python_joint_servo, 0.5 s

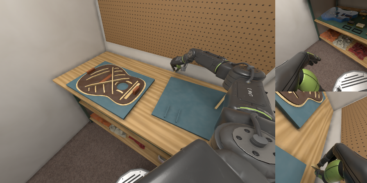R joints 77 70 -84 54 101 -40 -54, 559 -634 968, 16 -39 -91, 92 39 0, 0, tips 15 34 125, 17 52 126, 6 44 65, -10 42 57, -22 41 52. L joints -60 8 14 135 38 -47 1, 146 220 773, -8 -38 -92, -98 -13 14, 96, tips 15 12 123, 21 -106 124, 4 -106 125, -13 -107 122, -28 -104 102. Torso joints 461. Base. Head -29 46. Camera 91 -40 1433, 61 -33 -72, -48 -88 0
right.servo_j([1.341, 1.223, -1.471, 0.941, 1.770, -0.691, -0.938])
right.gripper.move(0.000)
right.move_thumb(0.015, 0.034, 0.125)
right.move_index(0.017, 0.052, 0.126)
right.move_middle(0.006, 0.044, 0.065)
right.move_ring(-0.010, 0.042, 0.057)
right.move_little(-0.022, 0.041, 0.052)
left.servo_j([-1.050, 0.134, 0.250, 2.362, 0.659, -0.823, 0.021])
left.gripper.move(0.096)
left.move_thumb(0.015, 0.012, 0.123)
left.move_index(0.021, -0.106, 0.124)
left.move_middle(0.004, -0.106, 0.125)
left.move_ring(-0.013, -0.107, 0.122)
left.move_little(-0.028, -0.104, 0.102)
torso.move(0.461)
base.move(0.000, 0.000, 0.000)
head.move(-0.500, 0.798)

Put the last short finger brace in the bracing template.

right.servo_j([1.340, 1.226, -1.471, 0.946, 1.771, -0.689, -0.938])
right.move_thumb(0.016, 0.044, 0.122)
right.move_index(0.017, 0.048, 0.124)
right.move_ring(-0.010, 0.041, 0.057)
right.move_little(-0.021, 0.041, 0.052)
left.servo_j([-1.054, 0.133, 0.249, 2.363, 0.660, -0.820, 0.019])
base.move(0.022, 0.012, 0.158)
head.move(-0.498, 0.797)
